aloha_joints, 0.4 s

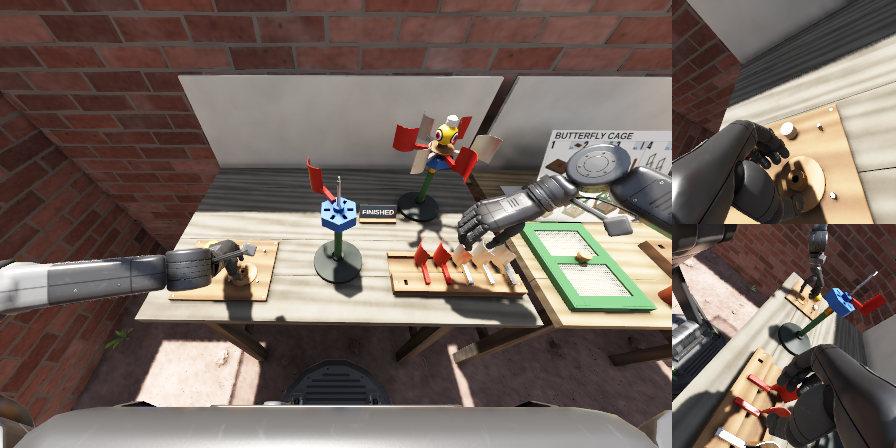R joints 71 78 -72 103 121 -76 -70, 362 -330 189, -1 0 -100, 0 100 0, 35, tips 15 22 124, 21 72 126, 4 72 125, -13 72 122, -28 74 109. L joints 76 68 -110 130 23 -68 104, 378 270 55, 3 -9 -100, -94 -33 0, 46, tips 15 -16 124, 21 -77 125, 4 -77 126, -12 -78 122, -28 -80 109. Torso joints 374. Base. Head 0 50. Camera 69 -1 612, 64 0 -77, 0 -100 0
[1.334, 1.179, -1.925, 2.263, 0.409, -1.181, 1.823, 0.48, 0.015, -0.016, 0.124, 0.021, -0.077, 0.125, 0.004, -0.077, 0.126, -0.012, -0.078, 0.122, -0.028, -0.080, 0.109, 1.237, 1.363, -1.250, 1.798, 2.105, -1.332, -1.219, 0.36, 0.015, 0.022, 0.124, 0.021, 0.072, 0.126, 0.004, 0.072, 0.125, -0.013, 0.072, 0.122, -0.028, 0.074, 0.109, 0.374, 0.000, 0.000, 0.000, 0.000, 0.871]

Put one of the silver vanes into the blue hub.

[1.334, 1.179, -1.925, 2.263, 0.409, -1.182, 1.823, 0.48, 0.015, -0.016, 0.124, 0.021, -0.078, 0.125, 0.003, -0.077, 0.125, -0.012, -0.078, 0.122, -0.028, -0.080, 0.109, 1.046, 1.376, -1.316, 1.669, 2.109, -1.200, -1.487, 0.36, 0.015, 0.022, 0.124, 0.021, 0.072, 0.125, 0.004, 0.072, 0.125, -0.013, 0.072, 0.122, -0.028, 0.074, 0.109, 0.374, 0.000, 0.000, 0.000, 0.000, 0.870]
